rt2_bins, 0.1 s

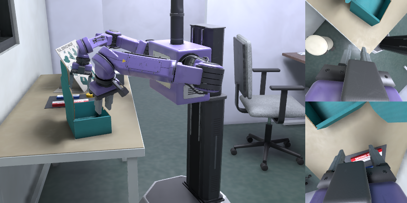R 477 -228 125, 19 0 -98, 95 -25 19, 76. L 484 282 180, -1 -42 -91, -94 -30 15, 32. Base. Camera 758 1451 585, -35 -88 -31, -93 38 -2

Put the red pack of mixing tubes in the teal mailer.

0 129 124 128 124 134 158 50 128 128 128 128 128 128 168 128 128 128
